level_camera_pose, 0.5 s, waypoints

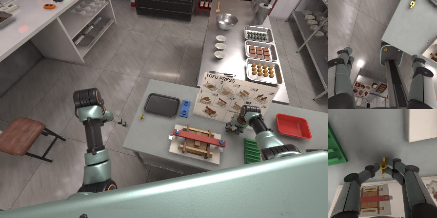R 435 856 364, 0 100 0, -92 0 39, 7, tips 0 -13 144, 12 12 146, -12 10 146. L -259 633 286, 0 100 0, 99 0 17, 126, tips 0 75 145, 12 -74 147, -12 -74 147. Base. Camera 1688, 0 85 53, 100 0 0
R609714341500600500408500539007t500500500i500500500m500500500 L435658322500600500599500517126t500500500i500500500m500500500 B500500500

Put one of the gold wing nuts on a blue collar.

R596687329500600500401500486000t500518491i500483493m500486494 L435658321500600500599500517126
